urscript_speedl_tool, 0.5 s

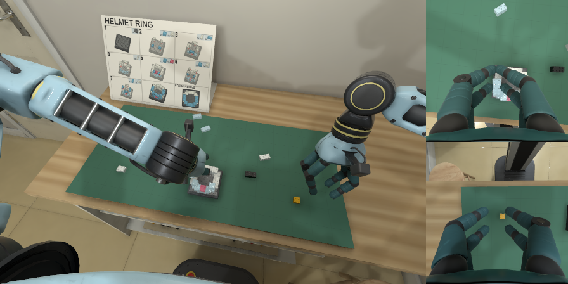R 252 423 186, -7 93 -36, -98 -1 19, 27, tips 19 -22 131, 19 21 131, -19 22 131, -19 -22 131. L -55 461 268, 4 89 46, 99 1 -10, 0, tips 19 5 131, 19 -8 131, -19 -14 131, -19 14 131. Base. Head 10 53. Camera 1354, 0 80 59, 100 0 0

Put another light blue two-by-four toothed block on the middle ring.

speedl(in_tool([0.000, 0.000, 0.000, 0.00, 0.00, 0.00]), a=5) # right
rq_move(194) # right
set_thumb([0.000, 0.000, 0.000]) # right
set_index([0.000, 0.000, 0.000]) # right
set_middle([0.000, 0.000, 0.000]) # right
set_ring([0.000, 0.000, 0.000]) # right
speedl(in_tool([-0.004, 0.004, 0.011, -0.03, 0.01, 0.07]), a=5) # left
rq_move(254) # left
set_thumb([0.000, 0.000, 0.000]) # left
set_index([0.000, 0.000, 0.000]) # left
set_middle([0.000, 0.000, 0.000]) # left
set_ring([0.000, 0.000, 0.000]) # left
set_base([0.000, 0.000, 0.000])
set_head([0.00, 0.00])
